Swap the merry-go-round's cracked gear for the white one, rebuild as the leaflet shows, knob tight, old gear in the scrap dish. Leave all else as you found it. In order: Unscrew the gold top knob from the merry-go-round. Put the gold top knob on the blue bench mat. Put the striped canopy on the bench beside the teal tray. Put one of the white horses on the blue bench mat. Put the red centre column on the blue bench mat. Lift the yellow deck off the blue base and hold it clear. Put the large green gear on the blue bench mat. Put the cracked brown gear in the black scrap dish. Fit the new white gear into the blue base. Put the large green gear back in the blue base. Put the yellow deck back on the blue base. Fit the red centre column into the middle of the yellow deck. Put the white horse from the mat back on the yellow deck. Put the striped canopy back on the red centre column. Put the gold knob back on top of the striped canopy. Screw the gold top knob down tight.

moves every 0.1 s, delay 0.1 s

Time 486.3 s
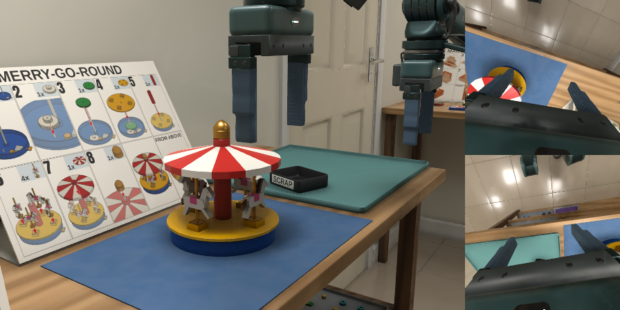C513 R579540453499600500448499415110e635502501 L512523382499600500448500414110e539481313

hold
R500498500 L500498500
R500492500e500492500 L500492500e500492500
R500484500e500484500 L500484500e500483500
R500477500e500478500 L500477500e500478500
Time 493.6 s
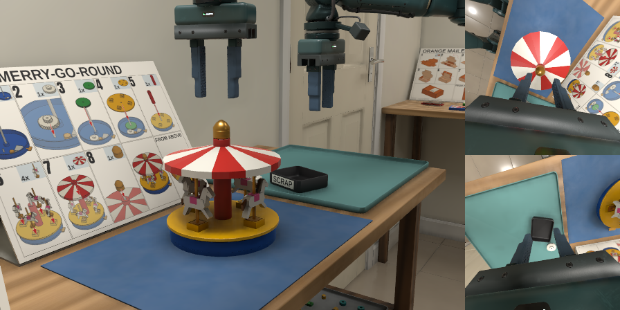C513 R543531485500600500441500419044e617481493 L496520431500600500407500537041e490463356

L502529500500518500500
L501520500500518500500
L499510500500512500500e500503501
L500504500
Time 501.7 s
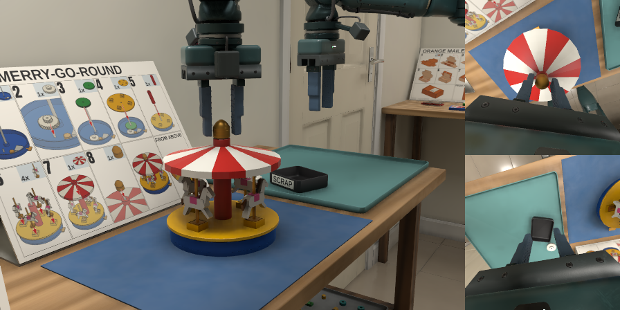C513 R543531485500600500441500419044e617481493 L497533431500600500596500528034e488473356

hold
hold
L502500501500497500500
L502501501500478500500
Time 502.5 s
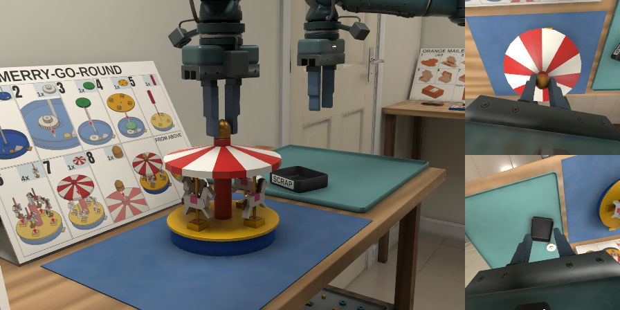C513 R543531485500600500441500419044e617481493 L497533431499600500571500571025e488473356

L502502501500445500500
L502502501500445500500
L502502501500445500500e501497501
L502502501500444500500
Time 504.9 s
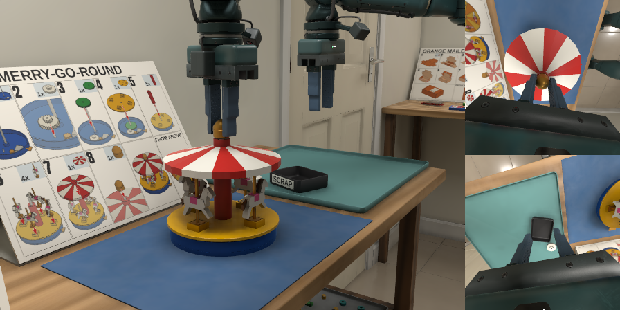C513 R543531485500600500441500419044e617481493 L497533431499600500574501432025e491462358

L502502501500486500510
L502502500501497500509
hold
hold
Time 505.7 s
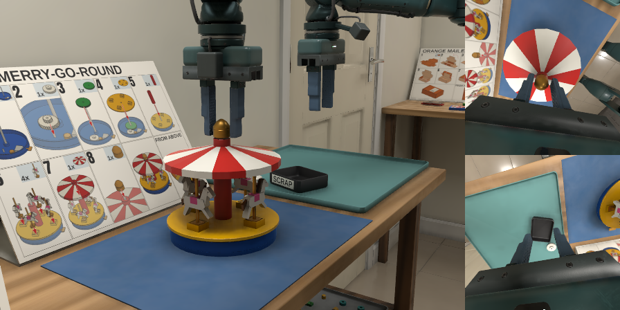C513 R543531485500600500441500419044e617481493 L497533432499600500584501446034e491462357

L500499500500554500500e498505499
L500500500500555499500
L500500500500555500500e499503500
L500501500499554500500
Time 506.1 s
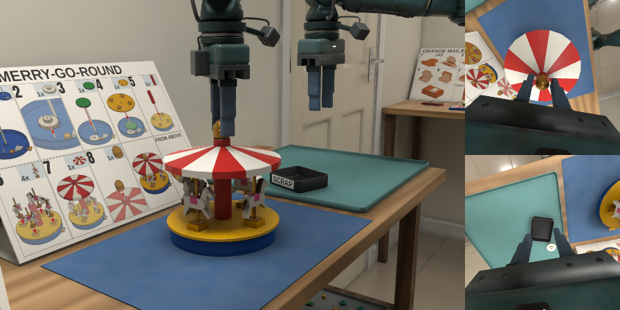C513 R543531485500600500441500419044e617481493 L497532432499600500532501405034e490464357

L500500500500554500500
L500500500500555500500
L500500500500555500500e499504500
L500500500499555500500
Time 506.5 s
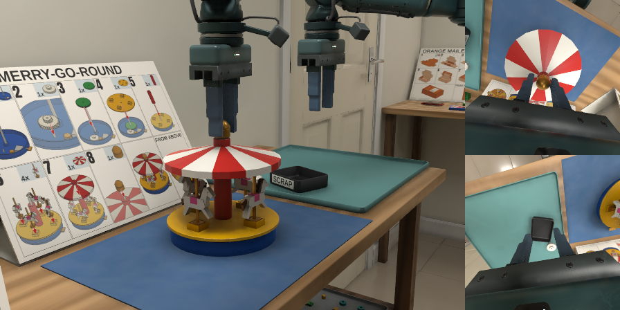C513 R543531485500600500441500419044e617481493 L497533432499600501446500416034e490467356

L500500500499555500500
L500500500500555500500e499504499
L500501500500555500500
L500500500500554500500e500501501
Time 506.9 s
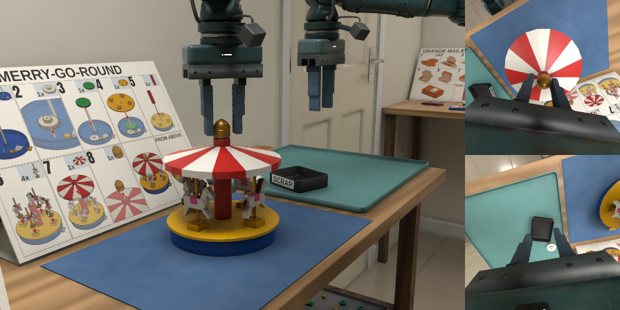C513 R543531485500600500441500419044e617481493 L497533432500600500402500480034e489468356

L500500500500555500500
L500499500500555500500
L500500500499554500500e500504501
L500501500500555500500
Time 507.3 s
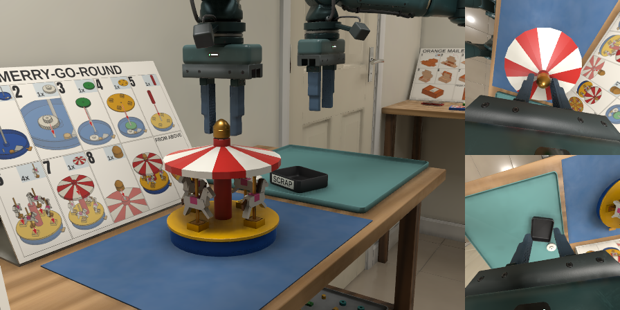C513 R543531485500600500441500419044e617481493 L497533431500600500417499555034e489470356

L500500500500555500500
L500500500500555500500e500501501
L500500500500555500500
L500500500500555500500
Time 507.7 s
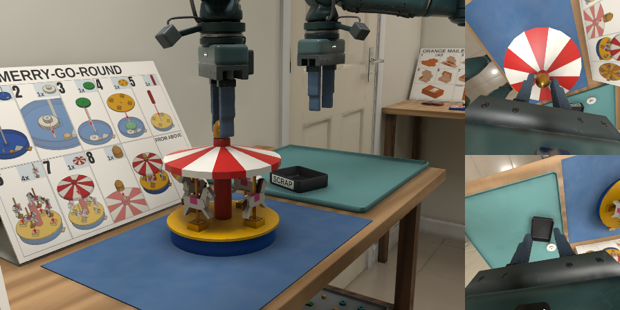C513 R543531485500600500441500419044e617481493 L497533431500600500481500598034e489471356

L500500500500554500500e500501501
L500500501500554500500
L500500500500554500500
L500500500500555500500
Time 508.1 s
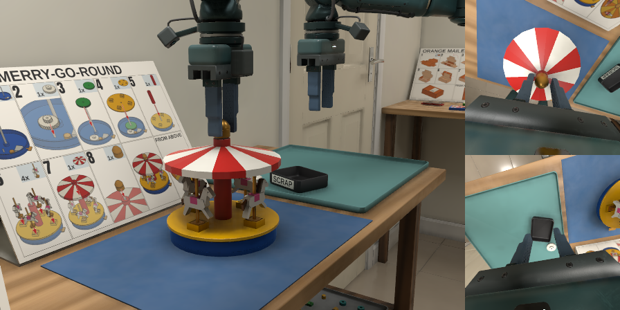C513 R543531485500600500441500419044e617481493 L497533432500600500556500583034e489472356

L500500500500552500500e500501500
L500500500500533500500
L500500500500512500500
hold
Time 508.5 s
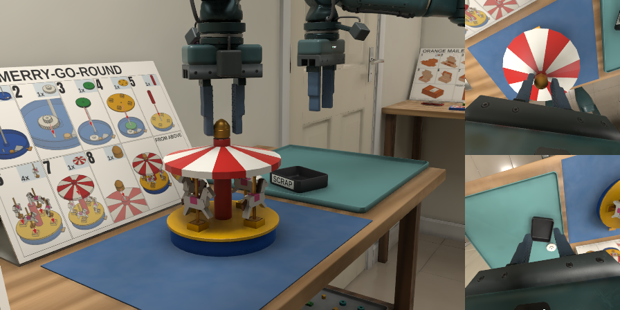C513 R543531485500600500441500419044e617482493 L497533432500600500596500530034e489473356

hold
hold
L500500499500500500466
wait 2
L501500500500500500500
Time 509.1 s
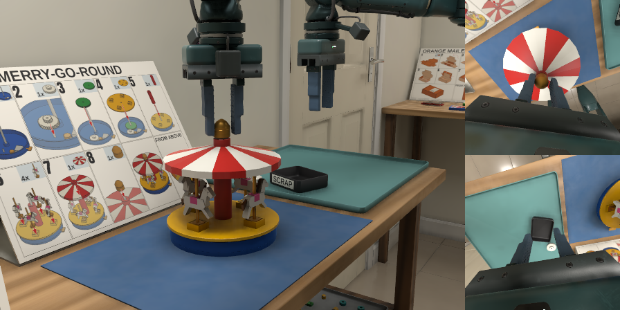C513 R543531485500600500441500419044e617481493 L497533431499600500596500528026e488473356

L501500500500496500500
L501501500500478500500
L501502500500458500500
L502502500500447500500e501496502
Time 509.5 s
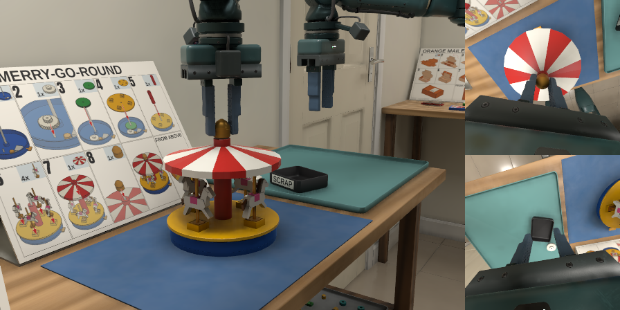C513 R543531485500600500441500419044e617481493 L497533431500600500592500539025e488473356

L502502500500445500500
L502502500500444500500
L502502500500445500500
L501502500500445500500e501496501
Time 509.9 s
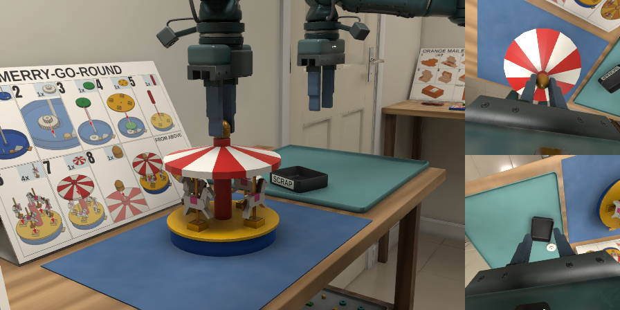C513 R543531485500600500441500419044e617481493 L497533431499600500538500592025e488472356

L501502500500445500500
L501502500500445500500
L502502500500445500500
L502502500500444500500e501496501
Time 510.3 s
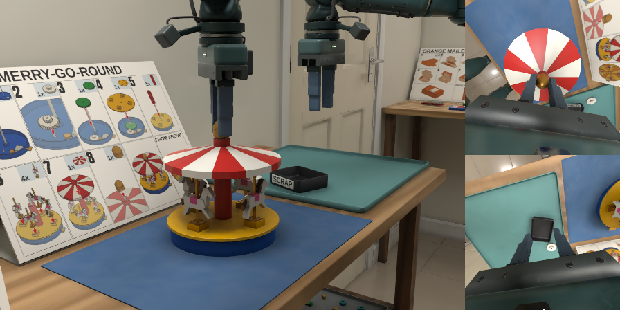C513 R543531485500600500441500419044e617481493 L497533431499600500462500592025e489471356

L502502500501445500500
L502502500501445500500
L501502500500444500500e501497501
L501502500500445500500
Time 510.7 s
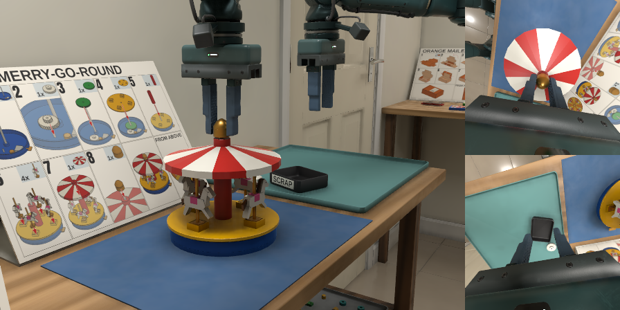C513 R543531485500600500441500419044e617481493 L497533431499600500407499537025e489470356

L502502500500445500500
L502502500500445500500e501496500
L502502500500445500500
L502502500500445500500e501496500
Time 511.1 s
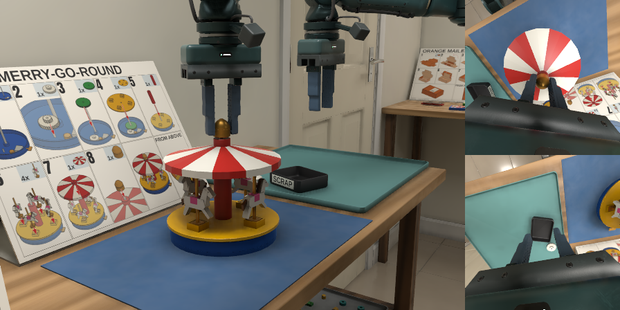C513 R543531485500600500441500419044e617481493 L497533431499600500409499459025e489468356

L502502500500445500500
L502502500500445500500e502493501
L502502500501445500500
L502502500501444500500
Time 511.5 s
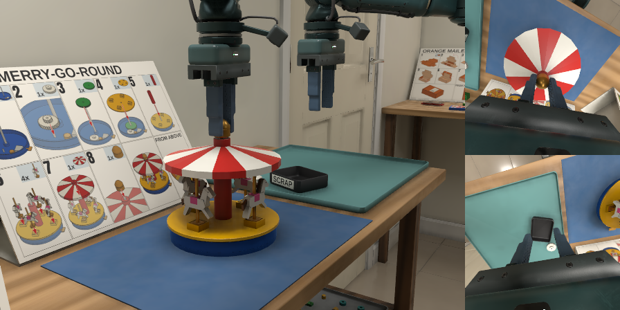C513 R543531485500600500441500419044e617481493 L497533431499600500464500407025e490466357

L502502500500445500500e502495502
L502502500500444499500
L502502500501445499500
L502502500501445500500e502494501
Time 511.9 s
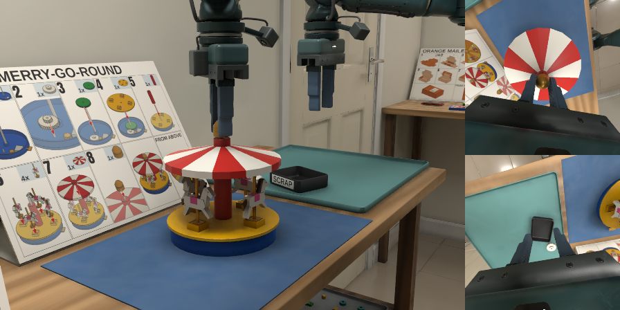C513 R543531485500600500441500419044e617481493 L497533431499600500542500409025e490464357

L502502500500449500500
L502502500500467500500
L502502500500487500510
L502502500500497500509
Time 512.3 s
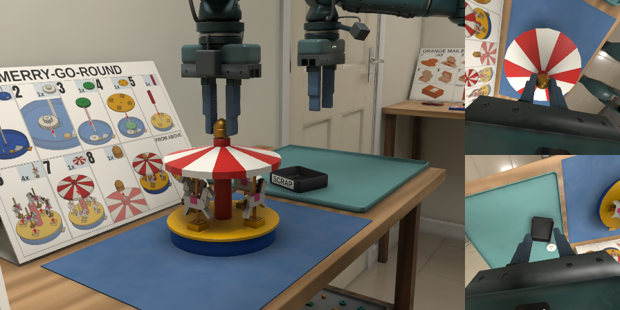C513 R543531485500600500441500419044e617482493 L497532431499600500589501455025e491462357

L501502500
hold
L499500500500504500500
L500499500500522500500
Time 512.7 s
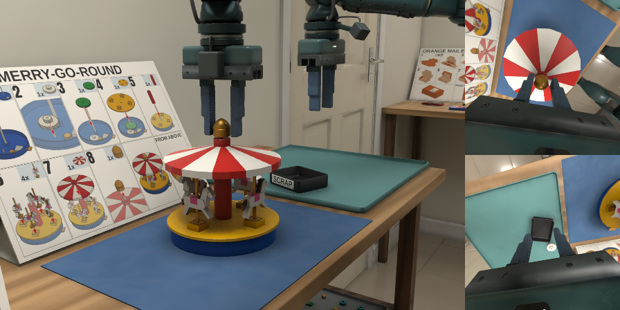C513 R543531485500600500441500419044e617482493 L497533431499600500590501457034e491462357

L500498500500542500500e499502500
L500499500500553500500
L500499500500555500500
L500500500500555500500e498505499
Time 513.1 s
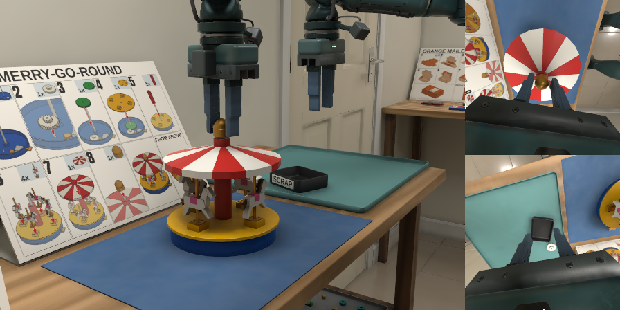C513 R543531485500600500441500419044e617481493 L497532431499600500559501419034e491463357

L500500500499554500500
L500500500499555500500
L500500500500555500500e499504500
L500500500500556500500
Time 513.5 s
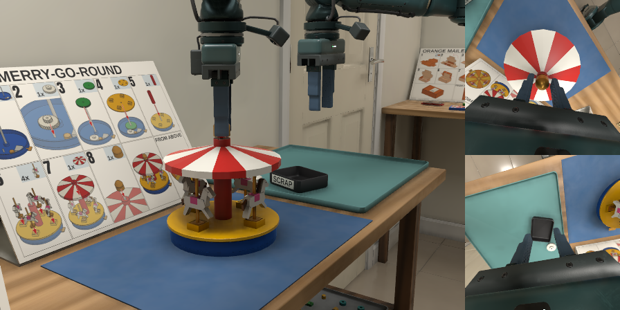C513 R543531485500600500441500419044e617481493 L497532431499600500484500401034e490466357

L500500500500554500500
L500500500499554500500
L500500500499555500500e500503501
L500500500500555500500
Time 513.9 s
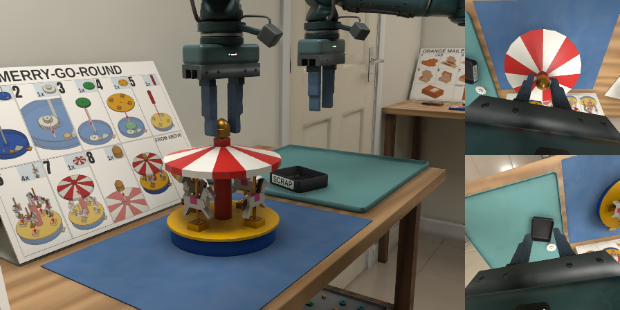C513 R543531485500600500441500419044e617481493 L497532431499600500418499443034e489468356

L500500500500555500500
L500500500499554500500e500502500
L500500501499555500500
L500500501500554500500
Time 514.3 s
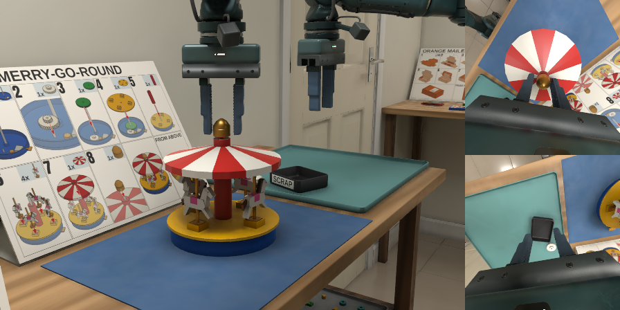C513 R543531485500600500441500419044e617481493 L497532431499600500402499519034e489469356

L500501500500554500500e499504499
L500500499500554500500
L500500500500554500500
L500500500500555500500e500501501
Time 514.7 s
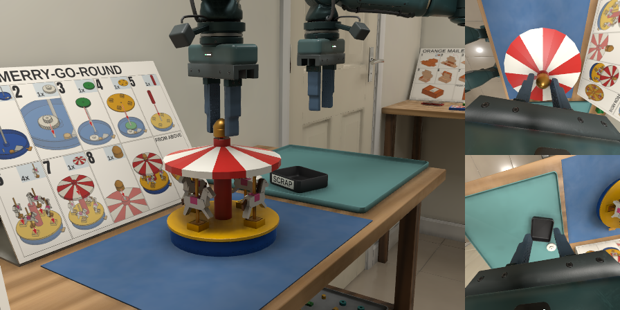C513 R543531485500600500441500419044e617481493 L497532431499600500444499583034e489471356

L500500500500555500500
L500500500500556500500
L500500500499554500500
L499500500500554500500e500501501
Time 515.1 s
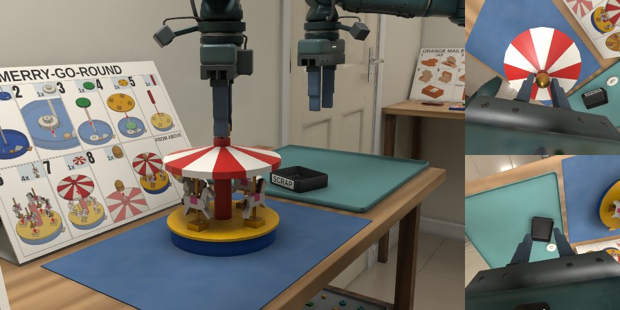C513 R543531485500600500441500419044e617482493 L497532431500600500510500599034e488472356

L500500500500555500500
L500500500500555500500
L500500500500552500500e500501501
L500500500500533500500
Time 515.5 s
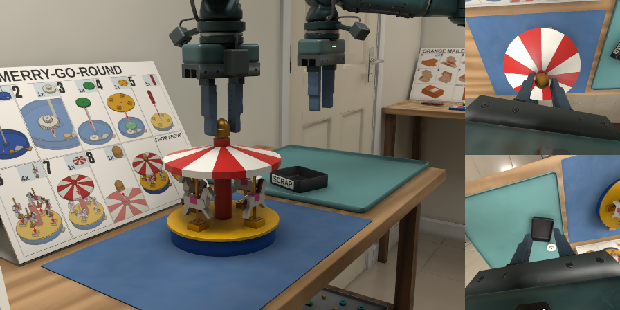C513 R543531485500600500441500419044e617482493 L497532431500600500584500555034e488473356

L500500500500512500500
hold
hold
L501500500500500500466
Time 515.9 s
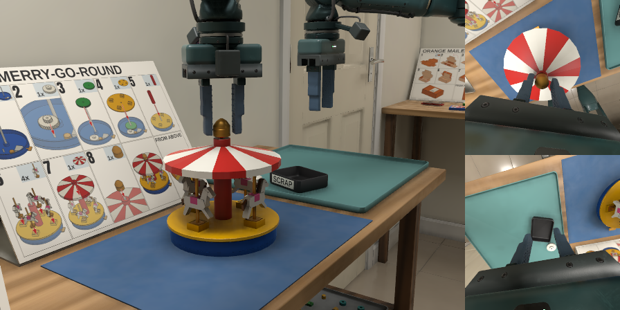C513 R543531485500600500441500419044e617481493 L497533431500600500596500528034e488473356

hold
hold
hold
L501500501500496500500
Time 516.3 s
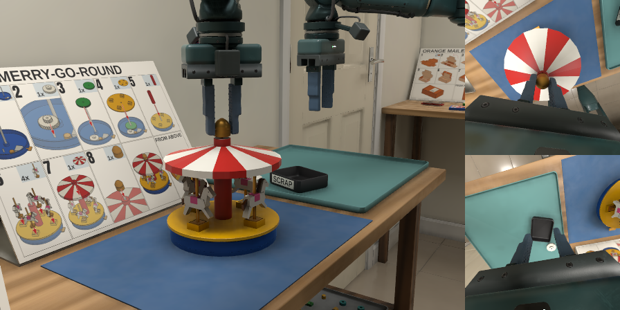C513 R543531485500600500441500419044e617481493 L497533431499600500596501528025e488473356

L501501501500478500500
L501501501500458500500
L501502501500447500500e500499499
L501502501500444500500
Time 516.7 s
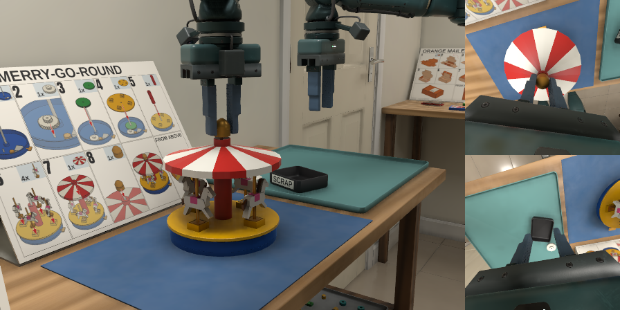C513 R543531485500600500441500419044e617481493 L497533431500600500584500555025e488473356

L501502500500444501500e501495501
L501502500500444500500
L501502500500445500500
L501502500500445500500e501498502
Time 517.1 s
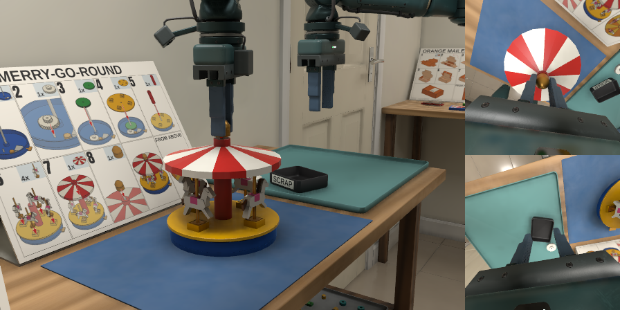C513 R543531485500600500441500419044e617482493 L497533431499600500519500598025e489472356

L501502500500444500500
L501502500500445500500
L501502500500445500500e500497499
L501502499500445500500
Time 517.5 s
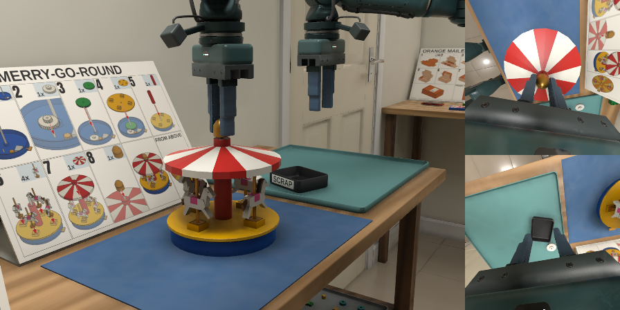C513 R543531485500600500441500419044e617482493 L497532431499600500444500583025e489471356

L501502499500444500500e501495501
L501502499500444500500
L502502499500444500500
L502502499500445500500e500497499
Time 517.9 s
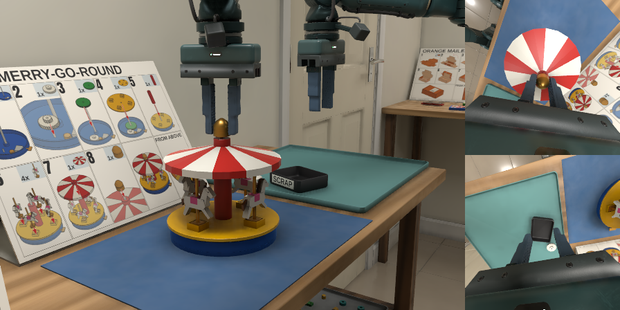C513 R543531485500600500441500419044e617482493 L497532431500600500402500518025e489469356

L502502499500446500500
L502502499500445500500e501495501
L502502499500445500500
L502502499500445500500
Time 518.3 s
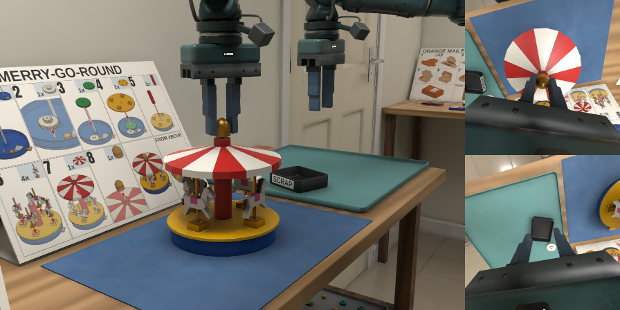C513 R543531485500600500441500419044e617481493 L497532431499600500418500442025e489468356

L502502500500444500500e502494502
L502502500500444500500
L502502500500444500500
L502502500500445500500e502494501
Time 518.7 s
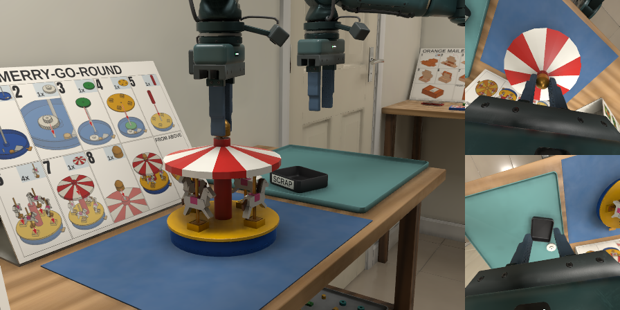C513 R543531485500600500441500419044e617481493 L497532431499600500484500401025e490465357

L502502500500446500500
L502502500500445500500
L502502500501444500500
L502502500501448500500e502493501
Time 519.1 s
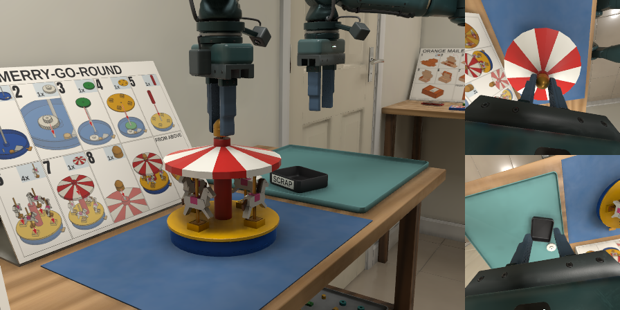C513 R543531485500600500441500419044e617481493 L497532431499600500559500419025e490463357

L502502501500467500500
L502502501500487500510
L502502501500497500509
hold
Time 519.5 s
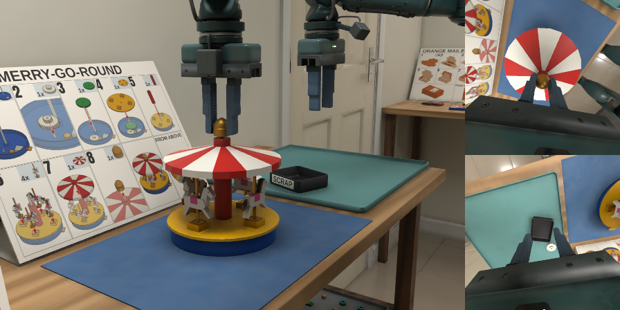C513 R543531485500600500441500419044e617481493 L497532431499600500590501456027e491461357

hold
L500500499500504500500
L500499499500522500500
L499498500500542500500
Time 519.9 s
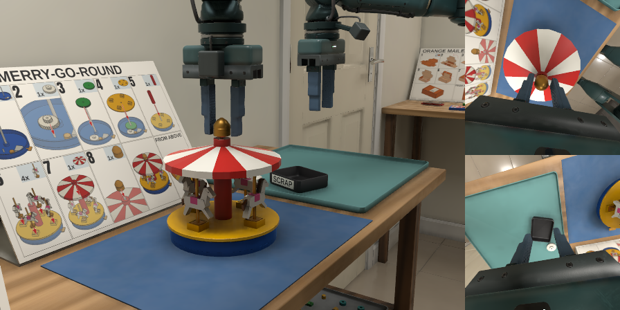C513 R543531485500600500441500419044e617481493 L497533431499600500589501455034e491462358

L499499500500552500500e498505498
L500499500500555499500
L500500500500555500500
L500500500500555500500e499503500
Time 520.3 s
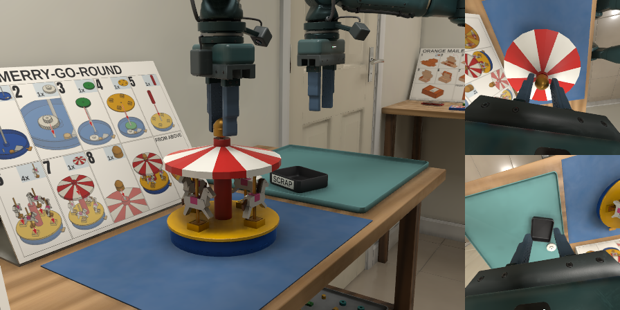C513 R543531485500600500441500419044e617482493 L497532431499600500541500409034e490464357

L500500500500554500500
L500499500499555500500
L500500500499555500500
L500501500500555500500e499504500
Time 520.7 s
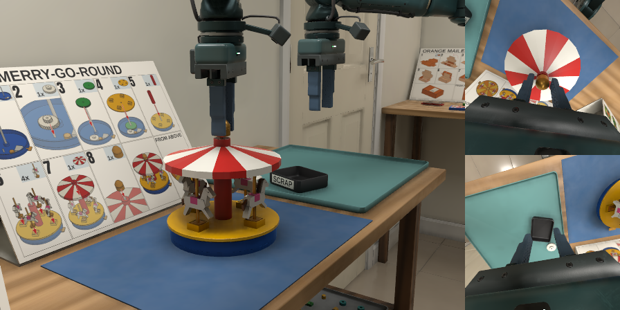C513 R543531485500600500441500419044e617481493 L497532431499600500464500407034e490466356

L500500500500554500500
L500500500500555500500
L500500500500555500500e499504499
L500500500499555500500
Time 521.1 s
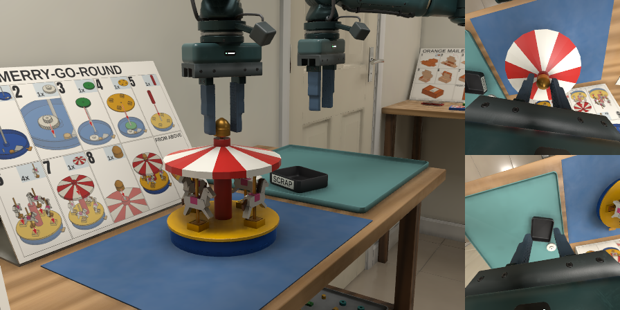C513 R543531485500600500441500419044e617481493 L497532431499600500408500460034e489468356

L500500500499555500500
L500500500500555500500e499503499
L500500500500555500500
L500500500500554500500
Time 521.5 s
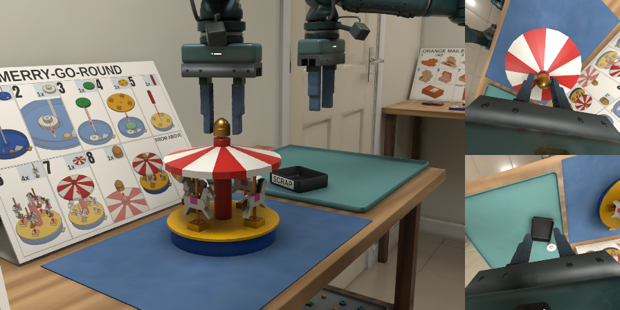C513 R543531485500600500441500419044e617481493 L497532431500600500407500538034e489470356

L500501500500555500500e500502501
L500500500500555500500
L500499500500555500500
L500500500500555500500e500501501
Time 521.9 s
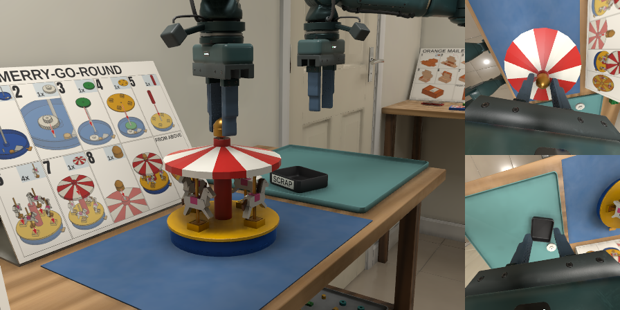C513 R543531485500600500441500419044e617481493 L497532431500600500462500592034e489471356

L500500500500556500500
L500500500500555500500
L500500500500554500500
L499501500500554500500e500500500
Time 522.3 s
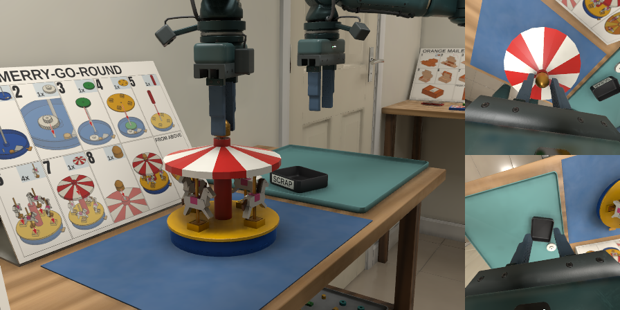C513 R543531485500600500441500419044e617481493 L497532431500600500539500592034e488472356

L500500500500554500500
L500499500500551501500
L500500500500533500500
L500500500500512500500
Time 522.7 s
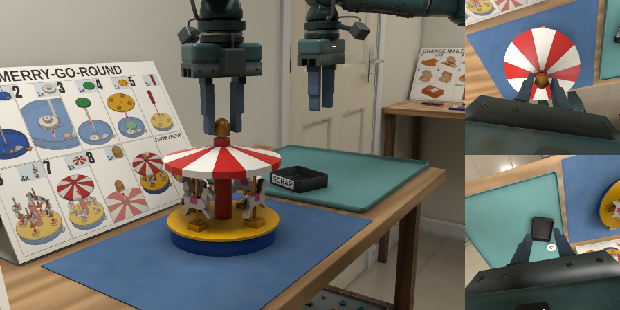C513 R543531485500600500441500419044e617481493 L497532431499600500592501538034e488473356

hold
hold
hold
L499500500500500500466
hold
